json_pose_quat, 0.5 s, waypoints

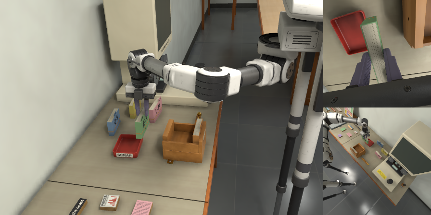R 726 99 187, 1 6 -100, -100 -6 -1, 24. Base. Camera 343 1105 821, 25 -83 -50, -97 -25 -6
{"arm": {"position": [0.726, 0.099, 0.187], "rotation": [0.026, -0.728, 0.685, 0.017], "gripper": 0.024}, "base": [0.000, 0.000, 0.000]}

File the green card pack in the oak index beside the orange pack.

{"arm": {"position": [0.547, 0.034, 0.229], "rotation": [0.033, -0.717, 0.696, 0.030], "gripper": 0.000}}
